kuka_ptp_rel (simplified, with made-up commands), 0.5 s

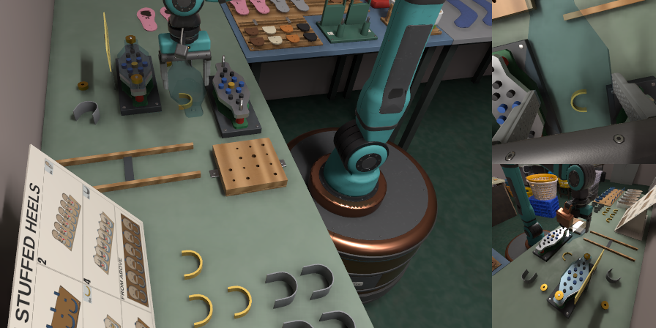R joints 36 -5 111 0 74 84, 492 -315 910, 1 0 -100, 86 -51 1, 87. Camera 1024 349 1512, -53 -44 -72, -70 72 7

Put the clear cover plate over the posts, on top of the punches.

PTP_REL {A1 8.48, A2 -8.55, A3 8.03, A4 0.00, A5 0.57, A6 -8.48}
GRIP(78.0)
